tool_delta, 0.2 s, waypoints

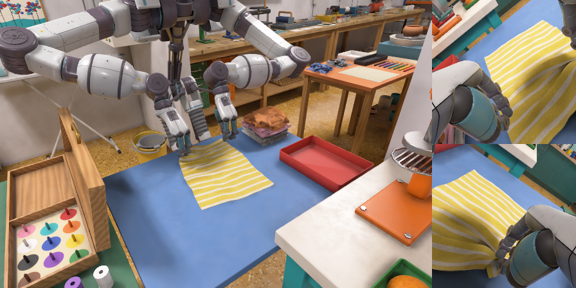R -152 531 843, 0 100 1, 50 1 -86, 0, tips 24 54 149, 32 71 154, 7 66 152. L 16 532 950, 0 100 2, -44 -2 90, 0, tips 20 -55 149, 31 -68 154, 5 -66 153. Base. Camera 585, -2 51 86, 100 5 0

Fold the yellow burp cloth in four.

R500500500t501522489i497480491m500495497 L501501501500500500513t500514503i500493501m501492502 B499500500
